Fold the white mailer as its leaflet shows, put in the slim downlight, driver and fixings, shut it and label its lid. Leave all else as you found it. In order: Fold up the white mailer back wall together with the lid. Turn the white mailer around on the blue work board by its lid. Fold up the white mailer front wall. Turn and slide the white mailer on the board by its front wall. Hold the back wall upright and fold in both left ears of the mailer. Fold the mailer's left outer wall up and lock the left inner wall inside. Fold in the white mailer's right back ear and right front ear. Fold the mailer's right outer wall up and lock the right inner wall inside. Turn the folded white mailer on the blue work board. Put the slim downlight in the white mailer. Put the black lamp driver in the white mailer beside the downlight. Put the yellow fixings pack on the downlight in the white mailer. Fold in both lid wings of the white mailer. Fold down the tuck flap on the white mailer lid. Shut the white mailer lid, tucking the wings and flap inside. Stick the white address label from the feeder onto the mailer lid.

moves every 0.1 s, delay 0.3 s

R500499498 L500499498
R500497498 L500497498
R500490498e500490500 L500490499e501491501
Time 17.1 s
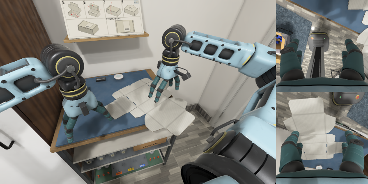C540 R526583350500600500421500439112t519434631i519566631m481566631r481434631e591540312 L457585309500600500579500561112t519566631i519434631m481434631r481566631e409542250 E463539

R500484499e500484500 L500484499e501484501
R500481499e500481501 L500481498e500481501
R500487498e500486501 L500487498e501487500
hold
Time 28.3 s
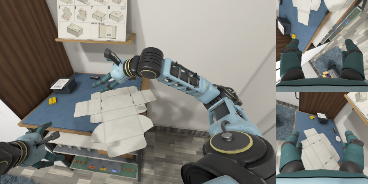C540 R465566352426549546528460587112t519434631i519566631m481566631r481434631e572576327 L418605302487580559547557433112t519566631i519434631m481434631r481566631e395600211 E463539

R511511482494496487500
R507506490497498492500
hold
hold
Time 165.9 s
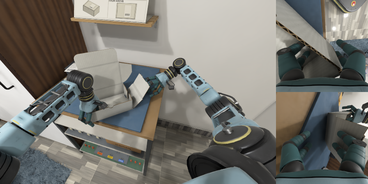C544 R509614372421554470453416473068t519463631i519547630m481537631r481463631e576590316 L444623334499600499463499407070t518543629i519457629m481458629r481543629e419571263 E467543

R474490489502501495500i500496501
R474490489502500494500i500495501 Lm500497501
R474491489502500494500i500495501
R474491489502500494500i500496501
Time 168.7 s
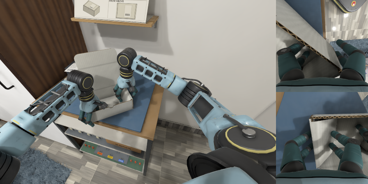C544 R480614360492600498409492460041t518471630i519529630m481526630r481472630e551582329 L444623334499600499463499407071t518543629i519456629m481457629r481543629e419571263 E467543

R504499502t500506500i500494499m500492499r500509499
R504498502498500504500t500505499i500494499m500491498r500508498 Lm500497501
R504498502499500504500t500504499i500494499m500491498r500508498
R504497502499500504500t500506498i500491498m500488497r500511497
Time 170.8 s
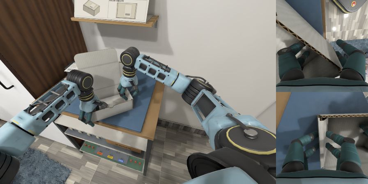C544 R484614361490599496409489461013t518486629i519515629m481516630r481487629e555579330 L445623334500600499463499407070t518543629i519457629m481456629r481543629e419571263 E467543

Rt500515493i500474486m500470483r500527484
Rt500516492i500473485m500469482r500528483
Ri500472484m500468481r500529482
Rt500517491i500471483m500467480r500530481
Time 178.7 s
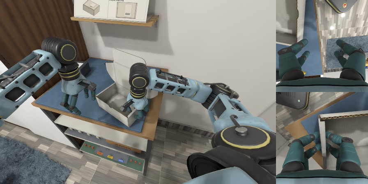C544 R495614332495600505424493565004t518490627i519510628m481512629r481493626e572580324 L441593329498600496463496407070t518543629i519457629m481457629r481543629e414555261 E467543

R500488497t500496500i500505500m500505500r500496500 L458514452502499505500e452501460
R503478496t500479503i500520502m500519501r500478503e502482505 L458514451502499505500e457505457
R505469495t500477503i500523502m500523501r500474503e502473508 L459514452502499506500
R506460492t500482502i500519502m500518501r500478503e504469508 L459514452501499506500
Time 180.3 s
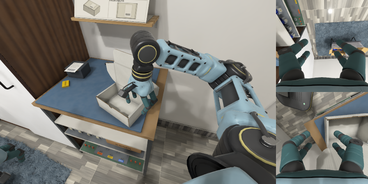C544 R498587324495600505424493565059t518463631i519538631m481538631r481463631e572560328 L389611272473596507467497406070t518543629i519457629m481457629r481543629e378560196 E467543

hold
hold
hold
hold
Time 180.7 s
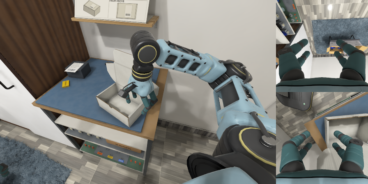C544 R498587324495600505424493565059t518463631i519538631m481538631r481463631e572560328 L383614264470595508468498405070t518543629i519457629m481457629r481543629e379560186 E467543

hold
R501499500 L501499500
hold
hold
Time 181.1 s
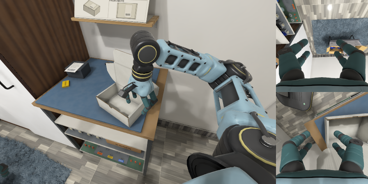C544 R498587324495600505424493565059t518463631i519538631m481538631r481463631e572560328 L383614264470595507468497405070t518543629i519457629m481457629r481543629e379560186 E467543

hold
Lt500501500i500498500m500498500r500501500
Lt500507502i500493502m500493502r500507502
Lt500515503i500485503m500485503r500515503
Lt500516503i500480502m500480502r500520502
Lt500515500i500484500m500484500r500516500
Li500490499m500490499
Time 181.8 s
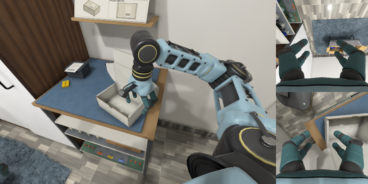C544 R499587324495600505424493565059t518463631i519538631m481538631r481463631e572560328 L383614264470595507468497405074t518545630i519455630m481455630r481545630e379560186 E467543

hold
Lr500502500
hold
Le500504500
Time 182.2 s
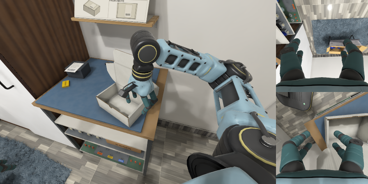C544 R499587324495600505424493565059t518463631i519538631m481538631r481463631e572560328 L383614264470595507468497405112t518564631i519435632m481435632r481564631e379560186 E467543

Le501512501
Le501517500
Le502520502
Le503522503
Le504526503
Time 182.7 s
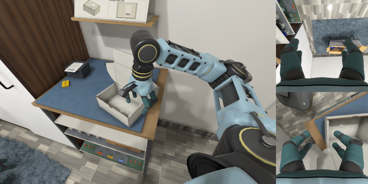C544 R499587324495600505424493565059t518463631i519538631m481538631r481463631e572560328 L383613264470595508468497405112t518566631i519434631m481434631r481566631e379561186 E467543

Le505528503
Le506529504
Le508532505
Le510536507
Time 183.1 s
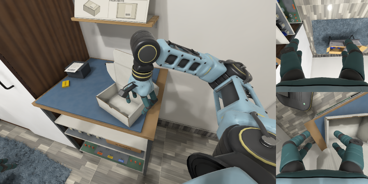C544 R499587324495600505424493565059t518463631i519538631m481538631r481463631e572560328 L383614264470595507468497405112t518566631i519434631m481434631r481566631e380569187 E467543

Le513539508
Le511531508
hold
hold
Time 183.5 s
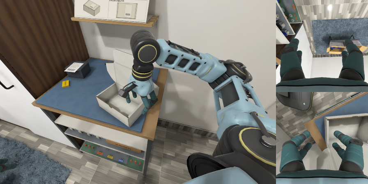C544 R499587324495600505424493565059t518463631i519538631m481538631r481463631e572560328 L383613264470595508468497405112t518566631i519434631m481434631r481566631e382579188 E467543

hold
hold
R501498499e501496500 L501497499e501499502
R501493499e501491500 L501492499e501494501
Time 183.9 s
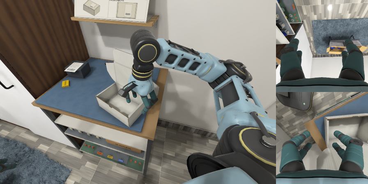C544 R499587324495600505424493565059t518463631i519538631m481538631r481463631e572560328 L383613264470595507468497405112t518566631i519434631m481434631r481566631e385587189 E467543

R501485499e500484500 L501485499e501486501
R501477499e499479500 L500478499e500478501
R501471499e498475501 L500471499e499474503
R500470499e498474501 L500470499e499475503
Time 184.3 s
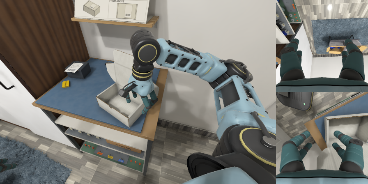C544 R499587324495600505424493565059t518463631i519538631m481538631r481463631e572560328 L383613264470595507468497405112t518566631i519434631m481434631r481566631e385588190 E467543

R500472500e498475501 L501472500e499476503
R500476500e499477500 L501476500e500477502
R501477499e500477500 L501476499e500477501
R501477499e500478500 L500477499e500477501
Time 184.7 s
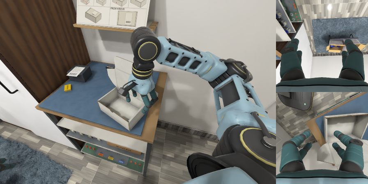C544 R499585324495600505424493565059t518463631i519538631m481538631r481463631e572560328 L383612264470595507468497405112t518566631i519434631m481434631r481566631e385588190 E467543

R501478499e500478500 L500477499e500478501
R501477499e499478500 L500477499e500478501
R501478499e500478500 L501478499e501478501
R501476499e499477500 L501476499e501477501
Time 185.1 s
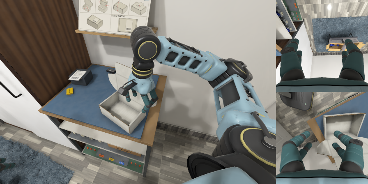C544 R499585324495600505424493565059t518463631i519538631m481538631r481463631e572560328 L383611264470595507468497405112t518566631i519434631m481434631r481566631e385588190 E467543

R501475499e499476500 L501475499e500475501
R501475499e499476500 L501475499e500475501
R500476499e500475500 L500476499e500475501
R500479499e500476500 L500478499e501476500
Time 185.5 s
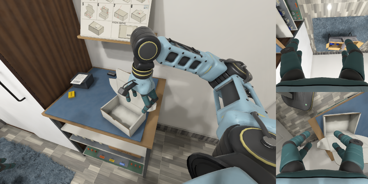C544 R499585324495600505424493565059t518463631i519538631m481538631r481463631e572560328 L383612264470595507468497405112t518566631i519434631m481434631r481566631e385588190 E467543

R500484499e501480499 L500484499e501479499
R501491499 L501491499
hold
hold
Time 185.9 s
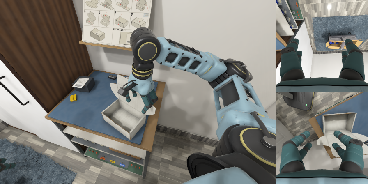C544 R499586324495600505424493565059t518463631i519538631m481538631r481463631e572560328 L383612264470595507468497405112t518566631i519434631m481434631r481566631e385588190 E467543

hold
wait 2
B500501497
B500504492
B499507486
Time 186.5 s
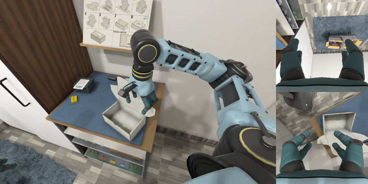C544 R499587324495600505424493565059t518463631i519538631m481538631r481463631e572560328 L383613264470595507468497405112t518566631i519434631m481434631r481566631e385587189 E467543

B499510481
B499512475
B499515469
B498518463
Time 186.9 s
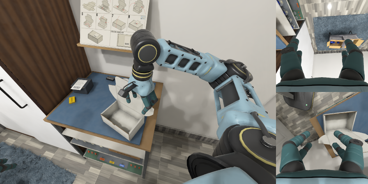C544 R499587324495600505424493565059t518463631i519538631m481538631r481463631e572560329 L383613264470595507468497405112t518566631i519434631m481434631r481566631e386587189 E467543

B498520459
B499522454
B499525449
B498527444
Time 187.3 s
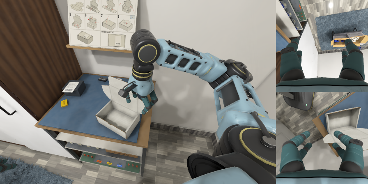C544 R499587324495600505424493565059t518463631i519538631m481538631r481463631e571560330 L383613264470595507468497405112t518566631i519434631m481434631r481566631e386587188 E467543

B498529440
B498531435
B499533431
B499535428
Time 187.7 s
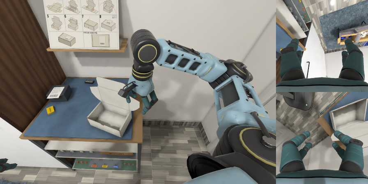C544 R499587324495600505424493565059t518463631i519538631m481538631r481463631e571560330 L383613264470595507468497405112t518566631i519434631m481434631r481566631e387587188 E467543

B498536426
B498538423
B499539420
B499540417
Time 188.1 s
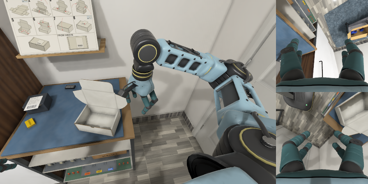C544 R498587324495600505424493565059t518463631i519538631m481538631r481463631e571560331 L383613264470595507468497405112t518566631i519434631m481434631r481566631e387587188 E467543

B499540416
B498541415
B498542414
B499542413
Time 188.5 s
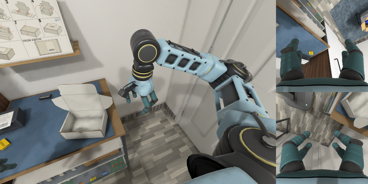C544 R499587324495600505424493565059t518463631i519538631m481538631r481463631e570560332 L383613264470595507468497405112t518566631i519434631m481434631r481566631e388587187 E467543

B499542412
B499542413
B498542413
B499542414
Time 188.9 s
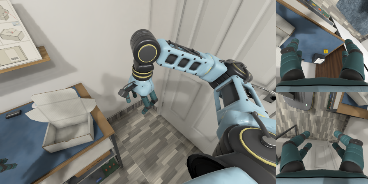C544 R499587324495600505424493565059t518463631i519538631m481538631r481463631e570560332 L383613264470595507468497405112t518566631i519434631m481434631r481566631e388587188 E467543

B499541416
B499540418
B498539420
B498538422
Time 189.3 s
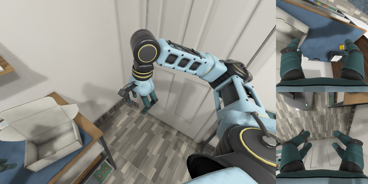C544 R499587324495600505424493565059t518463631i519538631m481538631r481463631e570560332 L383613264470595507468497405112t518566631i519434631m481434631r481566631e388587188 E467543

B498536425
B499535428
B499533431
B498532435
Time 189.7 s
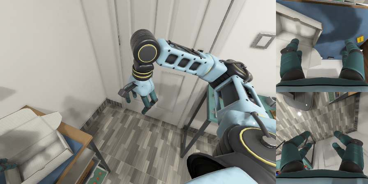C544 R499587324495600505424493565059t518463631i519538631m481538631r481463631e571560331 L383613264470595507468497405112t518566631i519434631m481434631r481566631e388587188 E467543

B498529439
B498527443
B499525448
B499523453
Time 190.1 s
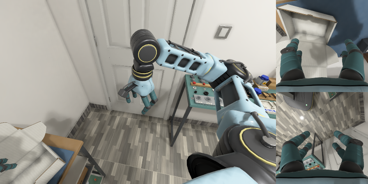C544 R499587324495600505424493565059t518463631i519538631m481538631r481463631e571560331 L383613264470595507468497405112t518566631i519434631m481434631r481566631e387587188 E467543

B499521458
B498518463
B498515468
B499512474
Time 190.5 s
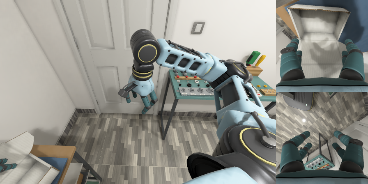C544 R499587324495600505424493565059t518463631i519538631m481538631r481463631e572560330 L383613264470595507468497405112t518566631i519434631m481434631r481566631e387587189 E467543

B499510480
B499507485
B500504491
hold
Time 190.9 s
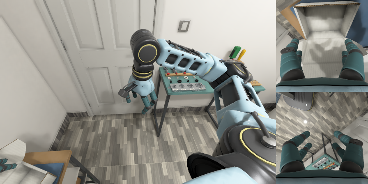C544 R499587324495600505424493565059t518463631i519538631m481538631r481463631e572560329 L383613264470595508468497405112t518566631i519434631m481434631r481566631e386587189 E467543

hold
hold
hold
hold
